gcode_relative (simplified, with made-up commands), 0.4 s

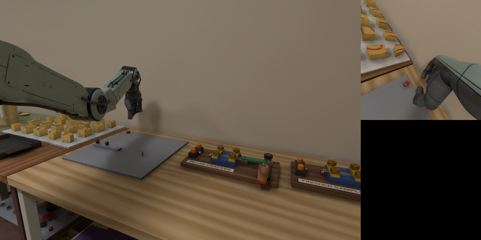R 855 279 93, 0 0 -100, 87 49 0, 15, tips 22 32 128, 23 80 130, 8 52 90, -13 48 80. Base. Camera -17 -432 362, 87 43 -24, 44 -90 0

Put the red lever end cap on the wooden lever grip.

G91 G1 X-0.3 Y21.6 Z-51.9
